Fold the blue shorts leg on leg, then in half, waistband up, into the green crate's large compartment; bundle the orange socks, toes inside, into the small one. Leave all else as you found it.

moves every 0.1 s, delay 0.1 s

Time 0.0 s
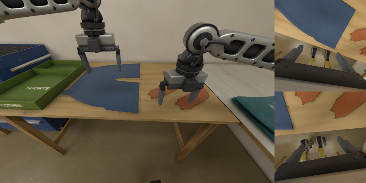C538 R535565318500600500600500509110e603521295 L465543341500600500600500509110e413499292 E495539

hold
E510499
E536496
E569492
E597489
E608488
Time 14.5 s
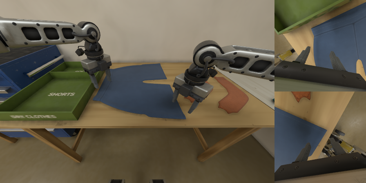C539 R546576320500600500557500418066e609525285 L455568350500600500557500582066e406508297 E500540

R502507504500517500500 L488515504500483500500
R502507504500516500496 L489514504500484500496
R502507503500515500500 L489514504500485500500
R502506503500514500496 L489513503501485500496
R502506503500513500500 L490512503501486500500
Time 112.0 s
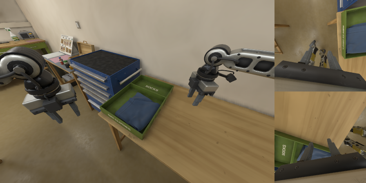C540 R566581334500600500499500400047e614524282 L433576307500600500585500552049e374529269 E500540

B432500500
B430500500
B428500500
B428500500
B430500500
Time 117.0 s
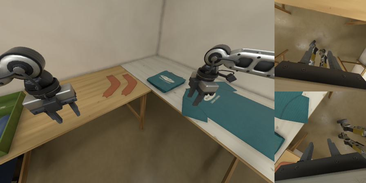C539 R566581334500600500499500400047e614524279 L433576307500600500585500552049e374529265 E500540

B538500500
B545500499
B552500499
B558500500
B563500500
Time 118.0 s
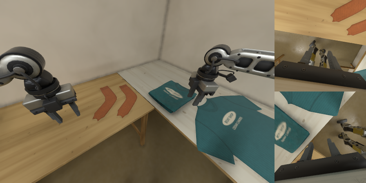C539 R566581334500600500499500400047e614524275 L433576307500600500585500552049e374529262 E500540

B568500499
B564500499
B560500500
B555500500
B549500500
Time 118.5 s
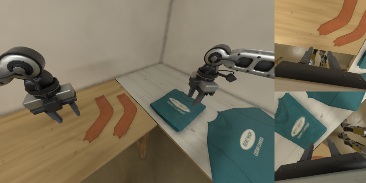C540 R566581334500600500499500400047e614524276 L433576307500600500585500552049e374529263 E500540

B542500500
B535500500
B526500500
B517500500
B508500500
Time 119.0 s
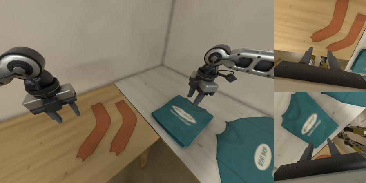C540 R566581333500600500499500400047e614524278 L433576307500600500585500552049e374529265 E500540

B502500504
B500500515
B500500529
R499500501 L499500500 B500500542
B500500553
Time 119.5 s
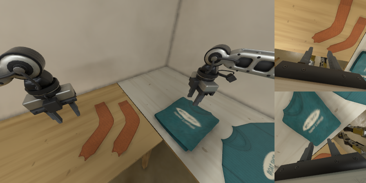C539 R566581334500600500499500400047e614524277 L433576307500600500585500552049e374529268 E500540

R499500500500499500500 B501500563
R499500500 B501500570
L499500500 B500500574
R499500500 B500500575
B500500574
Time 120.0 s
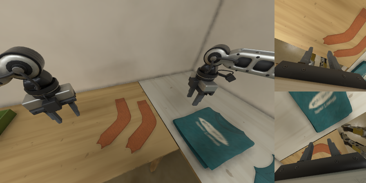C540 R565581334500600500500500400047e613524279 L433576307500600500585500552049e374529265 E500540

B500500571
B500500565
B500500557
R501500499 B500500546
L501500500 B500500533
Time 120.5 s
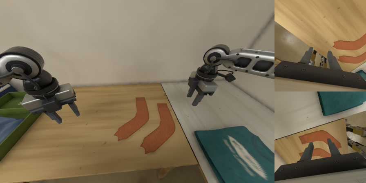C539 R565581334500600500500500400047e614524278 L433576307500600500585500552049e374529268 E500540

B500500520
R501500500 L501500501
R502500500 L501500501
hold
R500500500
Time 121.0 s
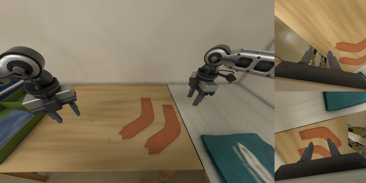C539 R566581334500600500500500400047e614524279 L433576307500600500585500552049e374529266 E500540

hold
hold
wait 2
R500502500 L500502500
R500508500e500508500 L500508500e500508500
R500515500e500515500 L500515500e500515500
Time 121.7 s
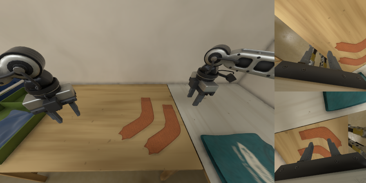C539 R566581334500600500500500400047e614524279 L433576307500600500585500552049e374529266 E500540

R500520500e500520500 L500520500e500520500
R500524500e500522500 L500525500e500522500
R500525500e500523500 L500525500e500523500
R500524500e500523500 L500524500e500523500
R500523500e500523500 L500523500e500522500
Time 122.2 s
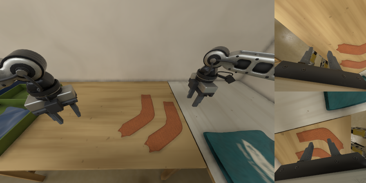C539 R566583334500600500500500400047e614526279 L433578307500600500585500552049e374530266 E500540

R500522500e500522500 L500522500e500522500
R500520500e500521500 L500520500e500522500
R500519500e500520500 L500520500e500521500
R500521500e500520500 L500521500e500520500
R500520500e500520500 L500519500e500519500
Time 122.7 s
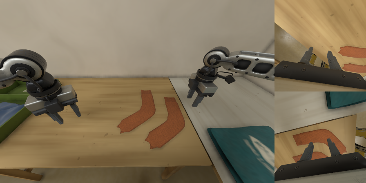C539 R566583334500600500500500400047e614526279 L433578307500600500585500552049e374531266 E500540

R500519500e500520500 L500519500e500519500
R500519500e500519500 L500519500e500519500
R500517500e500518500 L500517500e500519500
R500512501e500516500 L500512500e500517500
Re500509500 L500506500e500510500
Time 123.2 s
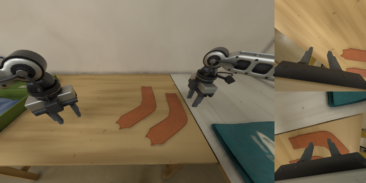C539 R566583333500600500500500400047e614525279 L433578307500600500585500552049e374530266 E500540

R500501500
L500500500
hold
hold
R500502504 L507502499
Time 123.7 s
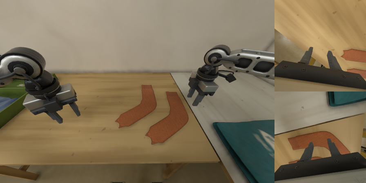C539 R566581334500600500500500400047e614525279 L433577307500600500585500552049e374529266 E500540

R499504508 L515504499
R498505511 L521506499
R498505512 L524507499
R498505514499500500500 L528507499500499499500
R498506516 L531507499
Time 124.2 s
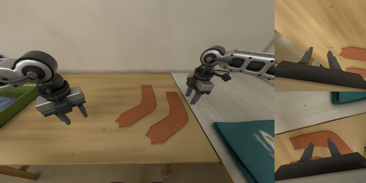C539 R565583337500600500500500400047e611525282 L440578306500600500585500552049e377530273 E500540

R497507518 L533508499501499499500e519500527
R497507519500500500500 L535509498e521500528
R497507519 L538509498e525499530
R497508520499501500500 L539510499500499499500e531503531
R497508521 L540510499e531505529
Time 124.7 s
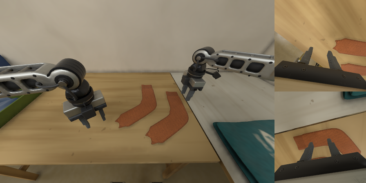C539 R564586347500600499500499400047e605526289 L459583305501600501585499553049e389530288 E500540

R497508521 L541510498e535505528
R497508521500500500500 L542510498501499499500
R497507522 L542510498501499499503
R497507522499500500500 L540511498
R497508521 L539510498500500499500
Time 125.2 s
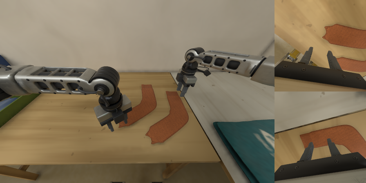C539 R562590358499600497499497400047e596528297 L479587305502600502584498555049e408532303 E500540

R497508520 L538509498
R497507519500500499500 L537509498501499499500
R498506517 L534509498
R498506516 L531508499
R498505515500500500500 L528507499500500499500
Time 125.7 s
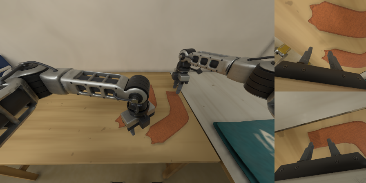C539 R561594369500600495499495400047e584532304 L502593303503600502583497556052e428536310 E500540

R498505514 L526506499
R498504512 L522505499
R498503510 L518504499501500499500
R499502506500501500500 L510503499
hold
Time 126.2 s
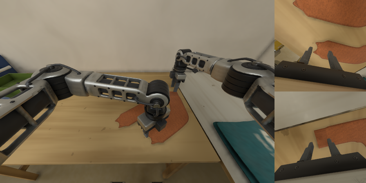C539 R560596376500600495499495400047e572534308 L514596303503600502583496556052e441538311 E500540

R500500500500500500500
hold
hold
R500503500 L500503500
R500506499 L500506500
R500510498 L500509501
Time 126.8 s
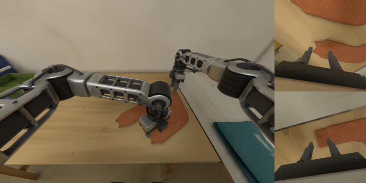C539 R560597377500600495498495400047e571535309 L515597303504600503583495556052e442538311 E500540

R500511498 L501511500
R500511498 L500511500
R500511498 L500511500
R500510498 L500510500
R499508498 L500508500
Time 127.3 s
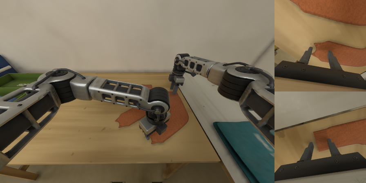C539 R560603376500600495498495400047e572538308 L515602303504600503583495556052e442541311 E500540

hold
R500501500 L500501500
hold
hold
R499502500 L500501500
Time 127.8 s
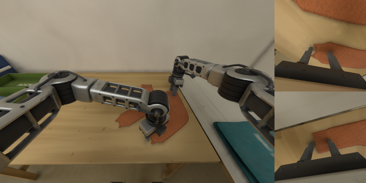C539 R560605375500600495498495400047e572539308 L515605303504600503583495556052e442542310 E500540

R499503500 L500503500
R500504500 L500504500
R500503500 L500503500
R500503500 L500502500
R500503500499500500500
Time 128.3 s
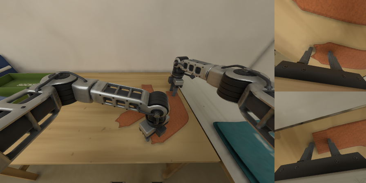C539 R560606375500600495498495400047e572539308 L515606303504600503583495556052e442543310 E500540

hold
hold
R500503499500500500496 L501502501499499500495
R500503498500500500492 L502502501499499500490
R500503497 L503502502500500500500
